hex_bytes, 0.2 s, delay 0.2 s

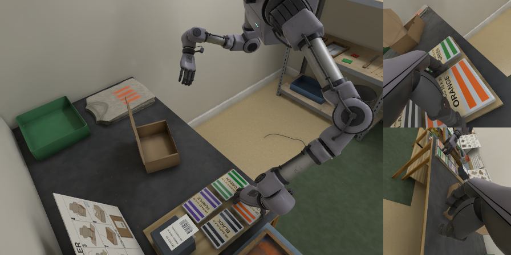R -71 806 1159, -31 94 -16, 22 -10 -97, 26, tips 15 26 124, 22 67 125, 5 67 125, -13 67 122, -32 68 109. L 180 955 518, 0 100 1, 61 1 -79, 96, tips 15 11 123, 26 -102 125, 5 -101 125, -16 -100 122, -37 -91 108. Base. Camera 978, -4 70 71, 100 6 0

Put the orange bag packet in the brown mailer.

800800800800800800B9F8008008008008008008008008008008008008008008007FE8067B1800800800260800800800800800800800800800800800800800800800800800800
